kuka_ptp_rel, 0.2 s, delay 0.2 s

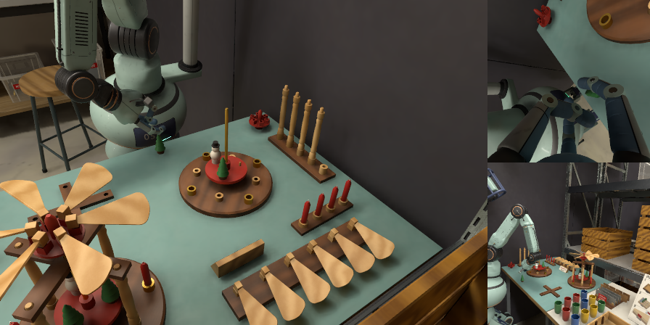R joints 42 19 139 39 64 5, 185 -30 910, -10 74 -66, 9 -65 -75, 36, tips 0 28 102, 22 12 147, -22 12 147. Torso joints 236. Base. Camera 1016 -296 1432, -65 44 -62, 54 84 4

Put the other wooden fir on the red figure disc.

PTP_REL {A1 0.03, A2 0.43, A3 -0.14, A4 0.06, A5 -0.21, A6 -0.20}
GRIP(36.3)
